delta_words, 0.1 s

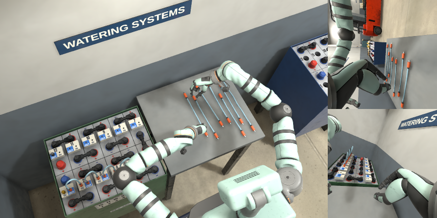R 171 1304 717, -28 89 -35, -95 -21 22, 5, tips 12 27 104, 13 52 106, 5 36 63. L 181 1378 588, -12 79 60, -98 1 -20, 5, tips 13 -27 104, 13 -52 105, 5 -37 62. Base. Camera 2394, 2 90 44, 100 -2 0

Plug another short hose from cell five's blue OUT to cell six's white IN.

R right 9 down 19 away 14 tipaway 7 ccw 5 tipright 1 close 1t500500500i500500500m500500500 L right 21 down 9 away 12 tipnear 8 ccw 2 tipright 4t500501500i500499499m500500500 B500500500
